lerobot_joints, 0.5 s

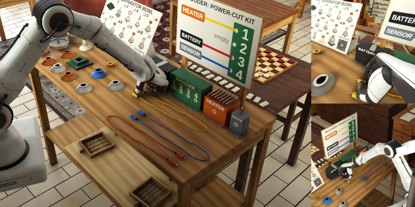R joints -13 37 100 67 34 -80, 660 297 7, -19 36 -91, 88 47 0, 10, tips 24 44 155, 25 90 157, 9 61 105, -14 57 94, -30 55 85. Torso joints 506. Base. Camera 235 -1037 951, 27 76 -59, 94 -34 0
{"j1.pos": -12.8, "j2.pos": 37.5, "j3.pos": 99.9, "j4.pos": 66.6, "j5.pos": 34.1, "j6.pos": -79.9, "grip.pos": 8, "thumb_x.pos": 24.4, "thumb_y.pos": 43.9, "thumb_z.pos": 154.7, "index_x.pos": 24.6, "index_y.pos": 89.7, "index_z.pos": 156.8, "middle_x.pos": 8.8, "middle_y.pos": 61.5, "middle_z.pos": 105.5, "ring_x.pos": -14.4, "ring_y.pos": 56.9, "ring_z.pos": 94.1, "little_x.pos": -29.9, "little_y.pos": 55.2, "little_z.pos": 84.9, "t1.pos": 505.8, "forward.pos": 0.0, "left.pos": 0.0, "turn_left.pos": 0.0}

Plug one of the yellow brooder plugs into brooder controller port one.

{"j1.pos": -13.1, "j2.pos": 39.8, "j3.pos": 98.0, "j4.pos": 67.9, "j5.pos": 33.6, "j6.pos": -80.9, "grip.pos": 8, "thumb_x.pos": 24.4, "thumb_y.pos": 43.8, "thumb_z.pos": 154.2, "index_x.pos": 24.2, "index_y.pos": 91.8, "index_z.pos": 156.5, "middle_x.pos": 8.5, "middle_y.pos": 61.7, "middle_z.pos": 105.5, "ring_x.pos": -14.5, "ring_y.pos": 56.9, "ring_z.pos": 94.3, "little_x.pos": -29.9, "little_y.pos": 55.2, "little_z.pos": 84.5, "t1.pos": 505.5, "forward.pos": -0.4, "left.pos": -0.2, "turn_left.pos": 0.0}
